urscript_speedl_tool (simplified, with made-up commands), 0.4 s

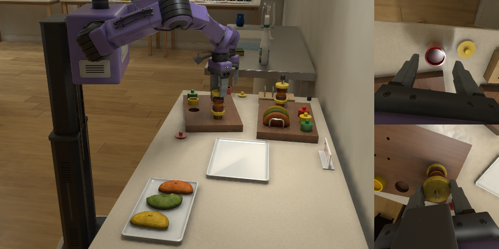R 124 507 1545, 0 100 0, 48 0 -88, 51. L 192 571 1899, 0 100 0, 96 0 -28, 66. Base. Camera 649, 0 39 92, 100 -1 0

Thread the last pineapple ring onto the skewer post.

right: speedl(in_tool([0.000, 0.000, 0.010, 0.00, 0.00, 0.00]), a=5)
right: rq_move(122)
left: speedl(in_tool([0.000, 0.000, 0.000, 0.00, 0.00, 0.00]), a=5)
left: rq_move(76)
set_base([0.000, 0.000, 0.000])
